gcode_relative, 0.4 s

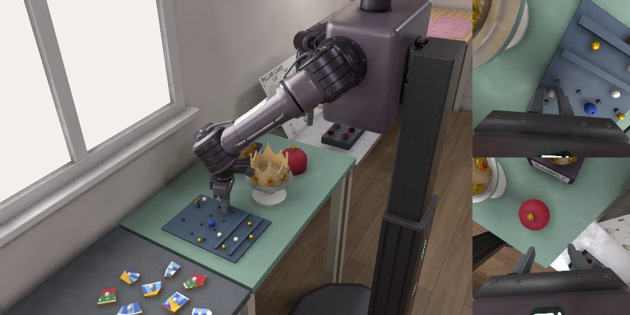R 351 -265 182, 0 0 -100, 71 -71 0, 66. L 431 156 22, 0 1 -100, -38 93 1, 24. Base. Camera -296 1084 966, 49 -68 -54, -83 -56 -5

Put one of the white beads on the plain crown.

T2 G91 G1 X-0.3 Y0.0 Z0.2 A-0.4 B-0.1 C0.0 S20.8
